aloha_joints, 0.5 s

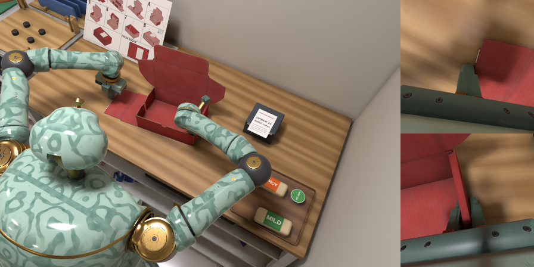R joints 121 32 -105 109 91 -88 102, 619 -125 846, 52 -2 -86, 8 -99 8, 14. L joints 129 40 -117 95 130 -104 88, 577 274 834, -2 21 -98, 9 -97 -21, 0. Torso joints 148. Base. Camera -16 -395 1821, 51 22 -83, 46 -89 5
[2.257, 0.707, -2.045, 1.662, 2.274, -1.808, 1.537, 0.00, 2.108, 0.565, -1.829, 1.900, 1.594, -1.536, 1.777, 0.13, 0.148, 0.000, 0.000, 0.000]

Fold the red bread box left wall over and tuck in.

[2.272, 0.673, -2.059, 1.679, 2.303, -1.812, 1.602, 0.00, 2.103, 0.566, -1.838, 1.910, 1.559, -1.537, 1.794, 0.09, 0.148, 0.000, 0.000, 0.000]
